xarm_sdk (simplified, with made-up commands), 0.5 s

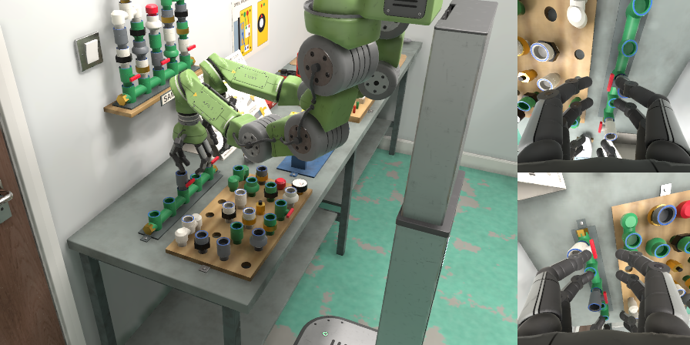R 554 -138 133, 0 1 -100, -99 15 0, 33, tips 18 -25 146, 18 25 146, -18 27 146, -18 -24 146. L 556 13 137, 2 -1 -100, 99 15 2, 33, tips 19 24 147, 18 -25 146, -18 -24 146, -18 24 146. Base. Camera -179 1073 904, 37 -76 -53, -90 -44 0
right.set_servo_cartesian([553.8, -137.8, 133.4, -179.9, 0.3, -98.6])
right.set_gripper_position(226)
right.move_thumb(18.3, -24.6, 146.0)
right.move_index(18.4, 24.9, 146.4)
right.move_middle(-18.4, 26.7, 146.3)
right.move_ring(-18.4, -23.9, 146.1)
left.set_servo_cartesian([555.6, 12.7, 136.9, 178.9, 1.0, 98.5])
left.set_gripper_position(219)
left.move_thumb(18.6, 23.9, 146.8)
left.move_index(18.4, -24.6, 146.2)
left.move_middle(-18.4, -24.3, 146.5)
left.move_ring(-18.4, 24.1, 146.4)
base.move(0.0, 0.0, 0.0)

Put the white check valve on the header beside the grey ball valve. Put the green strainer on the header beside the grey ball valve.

right.set_servo_cartesian([441.6, -114.1, 96.2, -180.1, 0.1, -92.7])
right.set_gripper_position(222)
right.move_thumb(18.5, -24.6, 145.9)
right.move_index(18.4, 25.1, 146.4)
right.move_middle(-18.4, 24.1, 146.2)
right.move_ring(-18.4, -24.4, 146.0)
left.set_servo_cartesian([449.5, 27.1, 110.8, 179.5, 0.5, 94.7])
left.set_gripper_position(218)
left.move_thumb(18.8, 23.7, 146.2)
left.move_index(18.4, -25.3, 146.1)
left.move_middle(-18.4, -24.4, 146.5)
left.move_ring(-18.4, 24.5, 146.5)
